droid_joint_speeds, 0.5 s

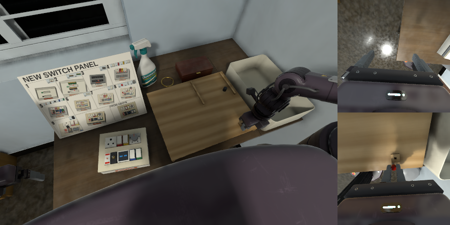R joints 85 101 -116 119 -61 -14 103, 267 -432 81, 0 0 -100, 1 -100 0, 14. L joints 93 92 -112 115 -73 -8 112, 332 420 127, 0 0 -100, 0 -100 0, 110. Torso joints 744. Base. Head -20 60. Camera 116 -23 698, 47 -17 -87, -34 -94 0

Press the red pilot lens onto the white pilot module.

[0.00, -0.51, 0.08, 0.40, -0.19, -0.16, 0.53, 1.00, 0.00, 0.00, 0.00, 0.00, 0.00, 0.00, 0.00, 0.00, 0.000, 0.000, 0.000, 0.000, 0.00, 0.00]
